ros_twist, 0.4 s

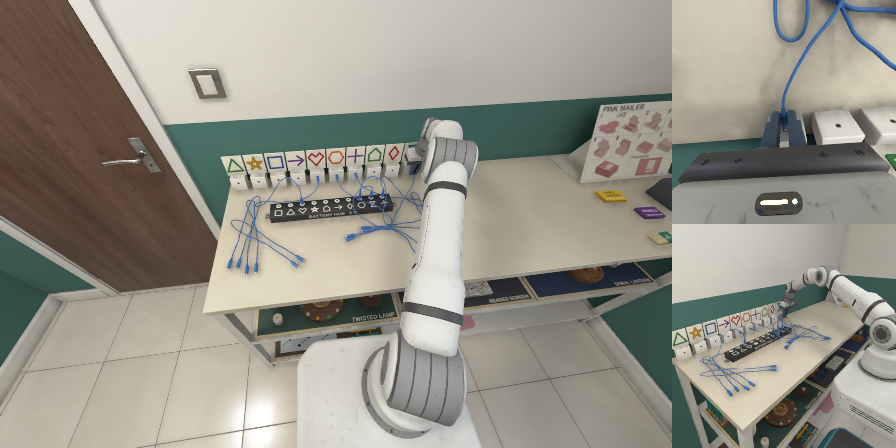R 799 -256 47, 26 1 -97, -3 100 0, 10. Base. Camera 1 143 687, 64 -6 -76, -9 -100 0

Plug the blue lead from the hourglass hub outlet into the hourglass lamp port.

twist: {linear: {x: 0.038, y: 0.002, z: 0.000}, angular: {x: 0.00, y: -0.05, z: 0.00}}
gripper: {position: 0.000}
cmd_vel: {linear: {x: 0.000, y: 0.000}, angular: {z: 0.000}}
